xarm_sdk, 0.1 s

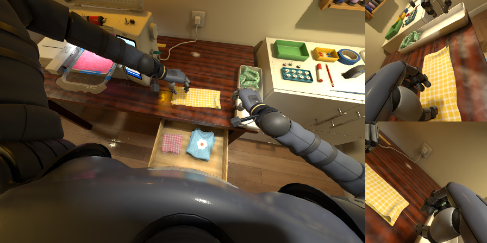R 464 -161 327, 38 11 -92, 88 27 39, 22, tips 15 28 125, 21 66 125, 4 66 125, -13 66 122, -28 68 109. L 504 96 296, 7 -13 -99, -39 91 -15, 36, tips 15 -21 125, 21 -72 125, 4 -72 125, -12 -73 122, -28 -74 109. Base. Camera 110 11 803, 41 8 -91, 19 -98 0
right.set_servo_cartesian([463.7, -160.9, 327.3, 157.0, 0.2, 107.1])
right.set_gripper_position(198)
right.move_thumb(15.0, 28.4, 124.5)
right.move_index(20.6, 65.7, 125.2)
right.move_middle(4.0, 65.9, 125.1)
right.move_ring(-12.7, 66.3, 121.9)
right.move_little(-27.8, 67.9, 109.3)
left.set_servo_cartesian([504.0, 96.3, 295.8, -171.5, 0.7, -156.6])
left.set_gripper_position(318)
left.move_thumb(14.6, -21.3, 124.6)
left.move_index(21.3, -71.9, 125.1)
left.move_middle(4.0, -72.4, 125.0)
left.move_ring(-12.4, -72.9, 121.7)
left.move_little(-27.8, -74.4, 109.4)
base.move(0.0, 0.0, 0.0)

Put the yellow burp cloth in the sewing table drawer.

right.set_servo_cartesian([463.8, -161.0, 327.2, 157.0, 0.2, 107.1])
right.move_thumb(15.2, 28.4, 124.6)
right.move_index(20.4, 66.0, 125.6)
right.move_middle(4.3, 66.4, 125.0)
left.set_servo_cartesian([516.1, 73.8, 288.6, -174.1, 0.6, -163.1])
left.move_thumb(14.8, -21.1, 123.8)
left.move_index(21.3, -72.0, 125.1)
left.move_ring(-12.3, -73.0, 121.7)
left.move_little(-27.0, -74.6, 109.4)
base.move(0.2, 0.0, 0.0)
